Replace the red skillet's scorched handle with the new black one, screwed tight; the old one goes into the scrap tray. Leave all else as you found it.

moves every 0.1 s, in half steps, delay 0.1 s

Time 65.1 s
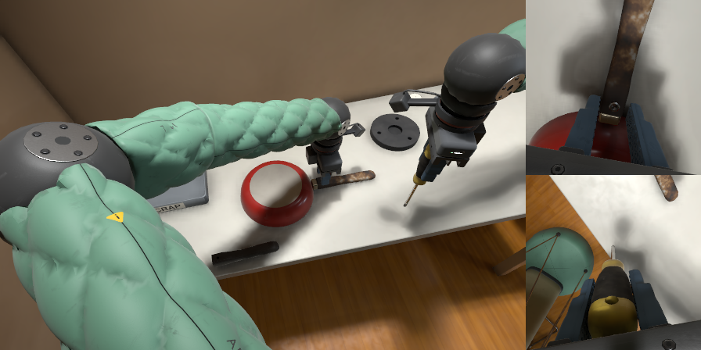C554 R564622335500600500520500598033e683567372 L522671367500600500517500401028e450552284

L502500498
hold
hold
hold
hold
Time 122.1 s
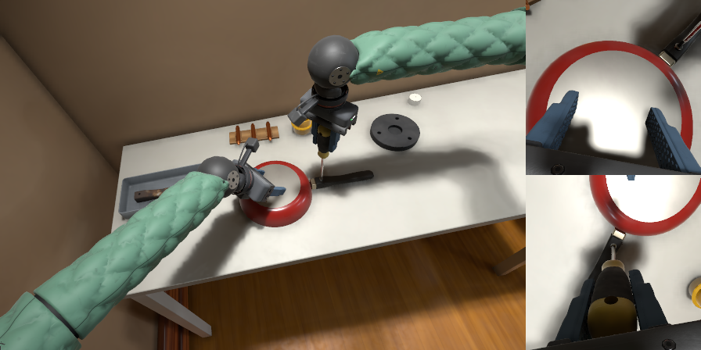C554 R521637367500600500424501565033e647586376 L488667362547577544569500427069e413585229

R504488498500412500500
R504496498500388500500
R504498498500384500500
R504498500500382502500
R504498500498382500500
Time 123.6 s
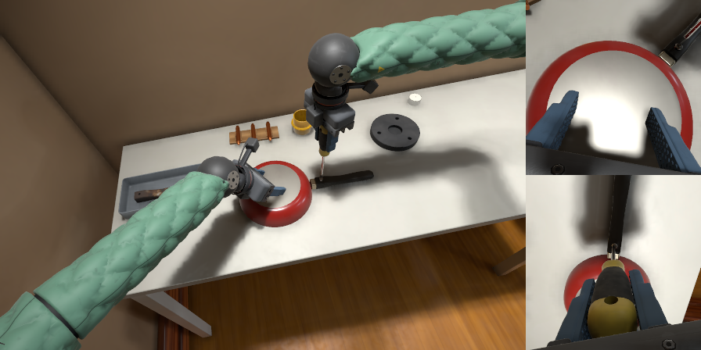C554 R521637367500600500565500424033e647582377 L488667362547577544569500427069e413585229

R502498500498382500500
R502498500500384500500
R500498498500382500500
R500498498500384500500
R502498498500384500500
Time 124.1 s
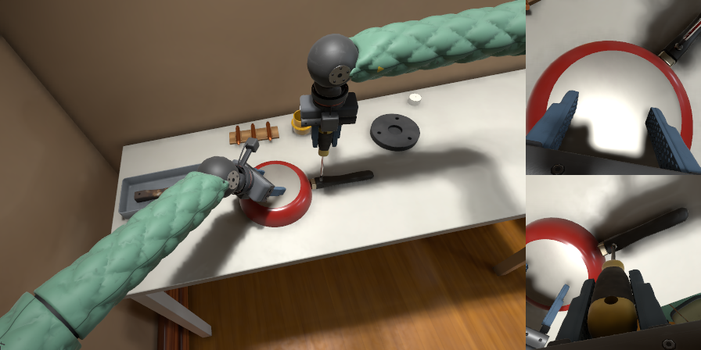C554 R521637367501600500598499519033e647580377 L488667362547577544569500427069e413585228

R504498498500384500500
R502498500500384500500
R502498500500392500500e494496500
R502498500500432500500 Le505506514
R502498498500474500500e490506499
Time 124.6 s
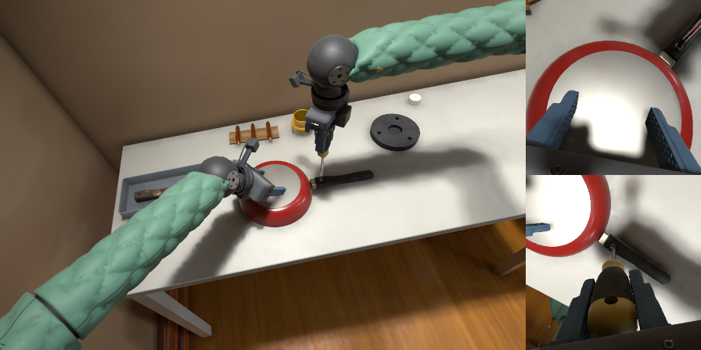C554 R521637367501600500545500589033e647579377 L488667362547577544569500427069e413585228

Le507504519
Re494512498
Le505520512
hold
R504502498500500500500
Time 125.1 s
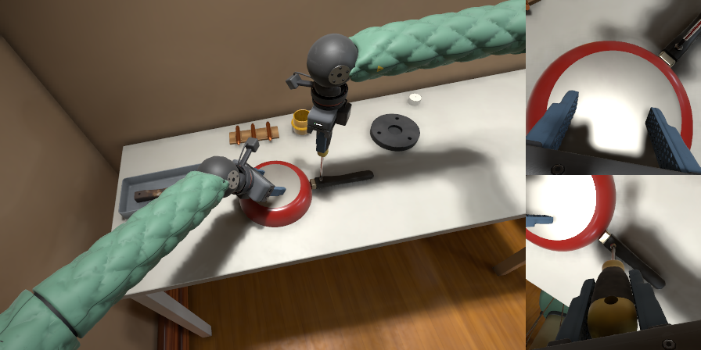C554 R521637367501600500543500590033e647580377 L489667362547577544569500427069e413585229

hold
hold
R504500500
R504504500500506502500
R504504500500546502500e496502500
R502502502500588500500
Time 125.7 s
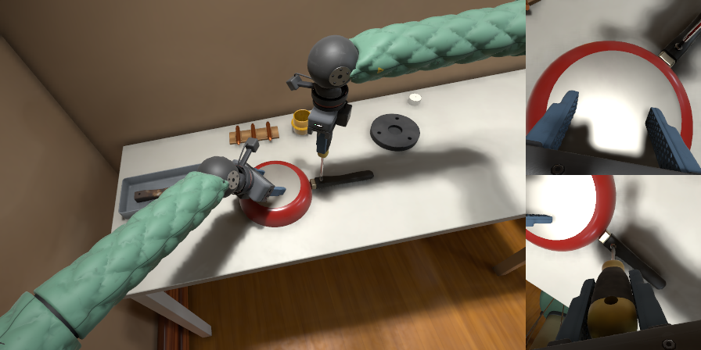C554 R521638367500600500547500588033e647580377 L489667362547577544569500427069e413585229

R502502502500612500500
R502502500502618500500
R504502500502616500500
R504502500502618502500
R504502500500620502500
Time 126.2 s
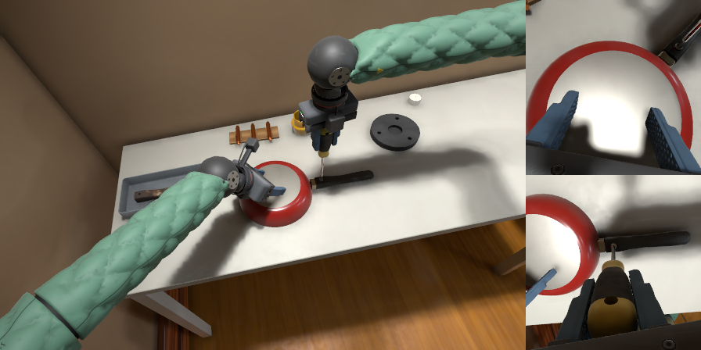C554 R521638367500600500599500511033e647581377 L489667362547577544569500427069e413585229

R504502500500620502500
R504502500500616500500
R504502500502620500500
R504502500502618500500e490512499
R504502500502616500500
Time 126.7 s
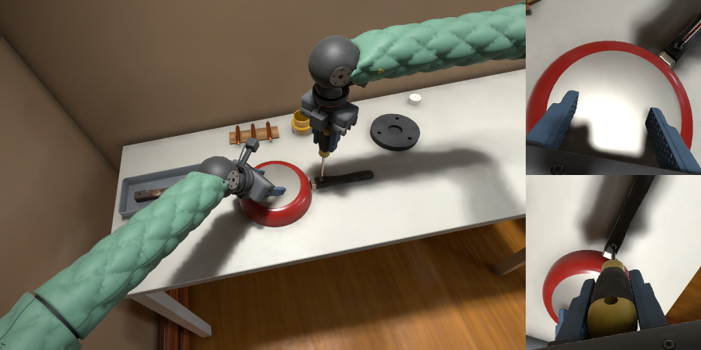C554 R521638367500600500558500419033e647583377 L489667362547577544569500427069e413585229

R504502500502618502500
R502504500502618500500e492512499
R502504500502618500500
R502504500502620500500
R504504500502620502500
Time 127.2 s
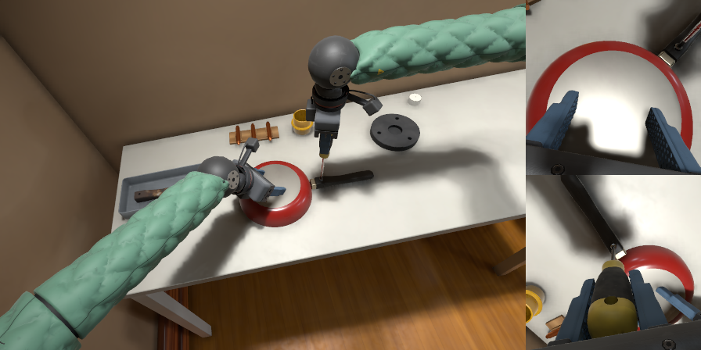C554 R521638367501600499460500408033e647585376 L489667362547577544569500427069e413584229

R504504500502616502500e496510500
R502504500502618500500
R500504500502618500500
R502504500502616500500
R502504500502618500500
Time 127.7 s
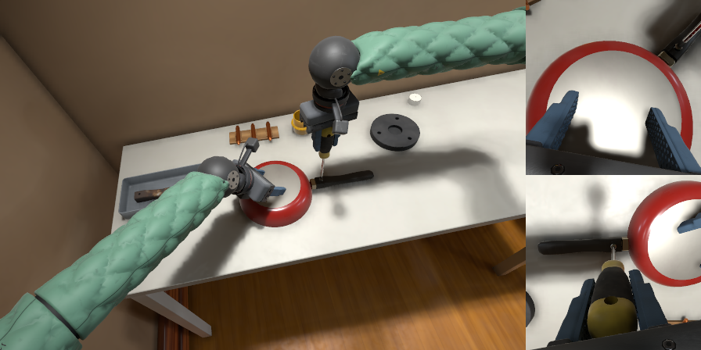C554 R521638367500600499401500489033e647587376 L489667362547577544569500427069e413585229

R502504500502616500500
R502502500502610500500
R502492500502574500500
R504482500500522500500
R504482500500460500500
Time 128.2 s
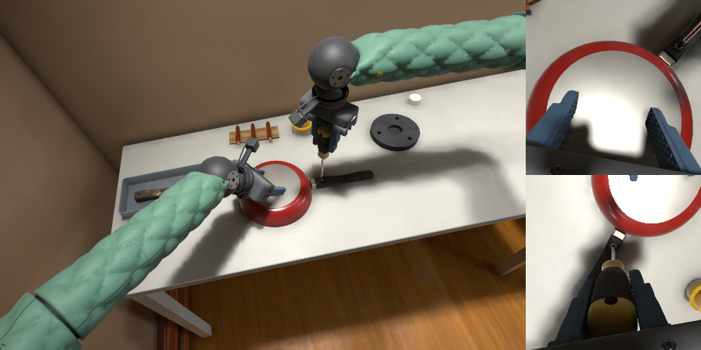C554 R521637367500600500424500565033e647588376 L489667362547577544569500427069e413585228

R504490498500412502500
R502498498500388502500e496490500
R502498500500384500500
R504496500502384500500
R504500500500382500500
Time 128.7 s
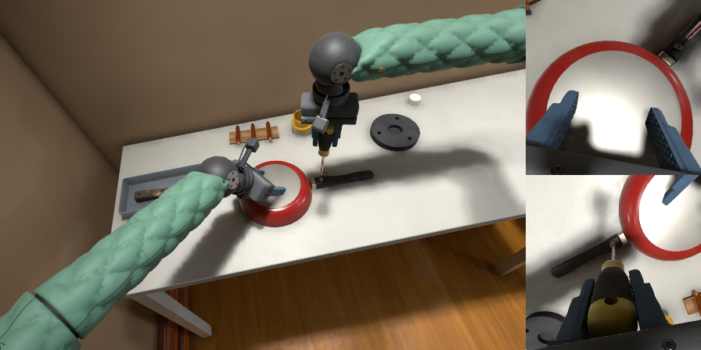C554 R521636367500600500401500490033e647585376 L489667362547577544569500427069e413585229

R504498500500382500500
R504498500500384500500
R504498500500384500500
R502498500500382500500
R502498500500382502500
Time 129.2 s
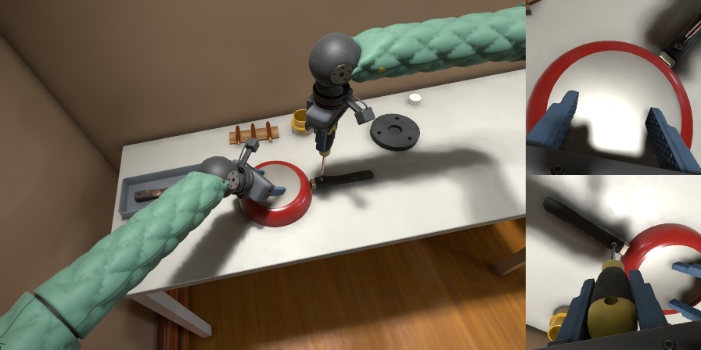C554 R522636367500600500459500409033e647584377 L489667362547577544569500427069e413585229

R502498500500384502500e496494500
R502498500500382500500
R502498500500384500500
R502500500500384500500
R502498500500382500500
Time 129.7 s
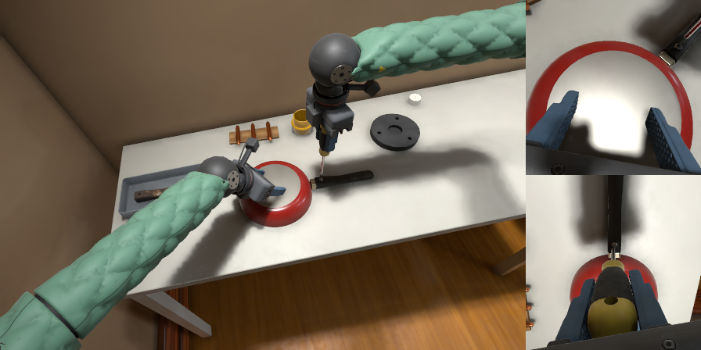C554 R521636367500600500557500418033e648583377 L489667362547577544569500427069e413585229

R502498500500382500500
R502498498500382500500
R502498500500386500500
R502498498500386500500e492494501
R502498498500382500500
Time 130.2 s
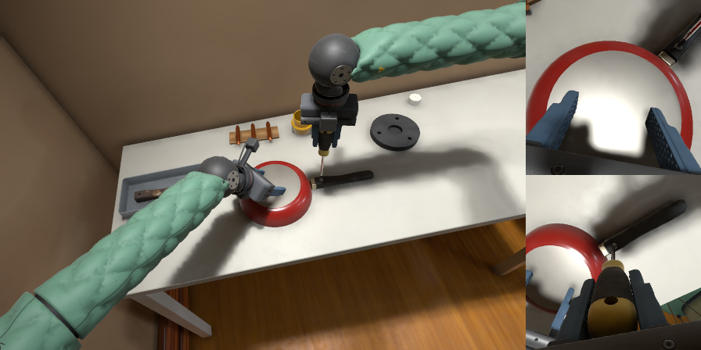C554 R521637367500600500600500507033e647581377 L489667362547577544569500427069e413585228

R502498498502380500500
R502496500500382500500
R502500498500390500500
R502504500500428500500
R504508500500480500500
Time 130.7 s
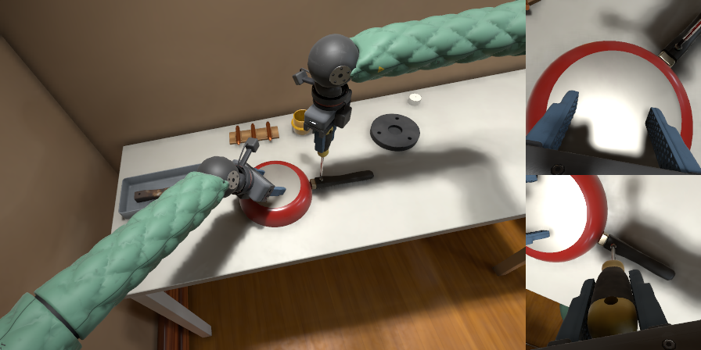C554 R521637367500600500547500588033e647581377 L489667362547577544569500427069e413585228

R502506500500542502500
R502506500502588502500
R502504500502610500500e490510499
R504504502500620500500
R504504502500618502500
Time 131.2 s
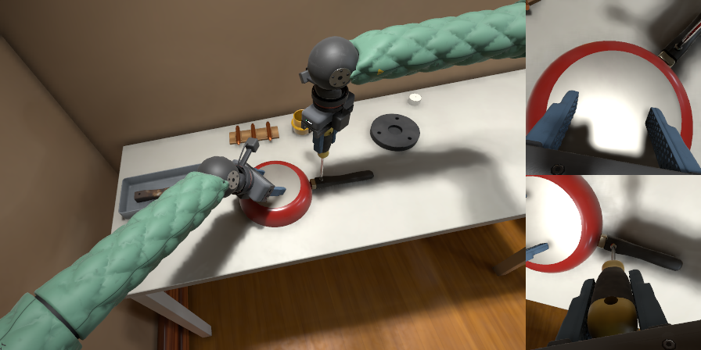C554 R521638367500600500587500550033e647582377 L489667362547577544569500427069e413585229

R504504500500620502500
R504504500502618500500e490512499
R502504500500618500500
R504504500500618500500
R504504500502618502500
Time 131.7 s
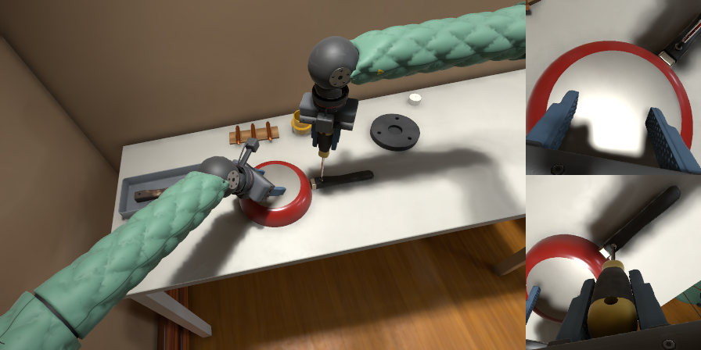C554 R521638367500600499587499450033e647584377 L489667362547577544569500427069e413584229

R504504500502618502500e498508500
R504504500502620502500
R502504500502620500500
R502504500502618500500
R502504500502620500500
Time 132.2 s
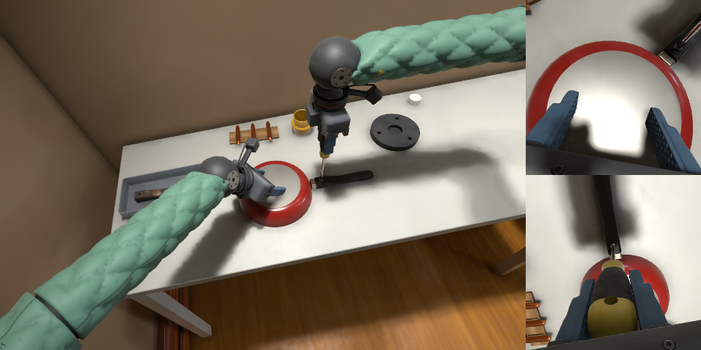C554 R521638367501600499501499400033e647585377 L489667362547577544569500427069e413585229

R504504500502618502500
R504504500502620502500
R502504500502620502500
R502504500502618500500
R502504500502620500500e492512499
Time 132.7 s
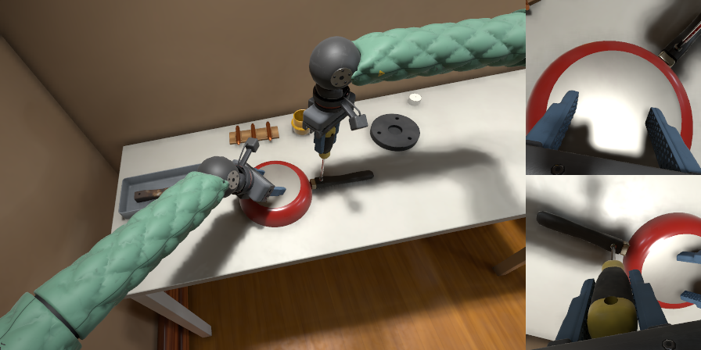C554 R521638367500600499414500448033e647588376 L489667362547577544569500427069e413585229

R502506500502620500500
R502506500502616500500
R502506500502618500500
R502506500500612500500
R502506500500572500500
